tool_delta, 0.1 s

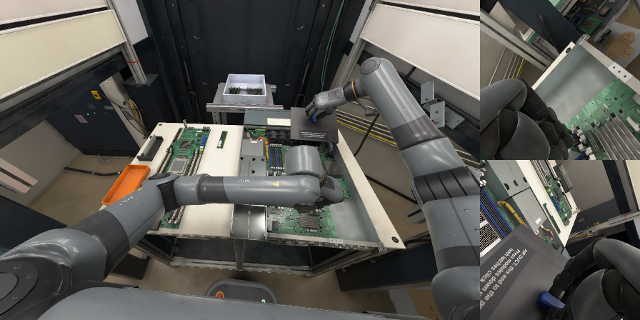R 308 373 575, -2 90 43, -100 -5 7, 9, tips 16 34 123, 25 59 124, 6 59 124, -14 43 56. L 245 467 239, 2 99 17, -100 0 9, 0, tips 24 -43 81, 23 -47 124, 6 -44 75, -13 -40 67. Base. Camera 535, 0 74 67, 100 0 0

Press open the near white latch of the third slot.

R500500499500500500491t502514496i499492497m500493497r500500500 L502501511500499500500t500499500i500501501m500500500r500500500 B500500500
